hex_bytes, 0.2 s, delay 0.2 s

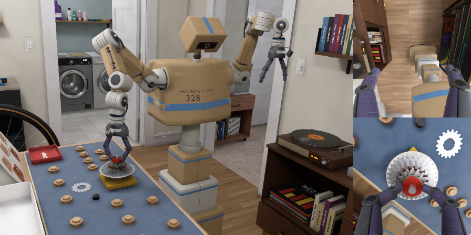R -212 561 1219, 0 100 0, -96 0 28, 34, tips 0 -26 146, 0 25 146. L 453 266 1494, 0 100 0, -87 0 -50, 126, tips 0 75 146, 0 -74 147. Base. Camera 1540, 1 30 95, 100 -5 0

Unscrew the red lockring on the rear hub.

7FA8027FF8077FE3FFD7E800800800800800800800800800800800800000800800800800800800800800800
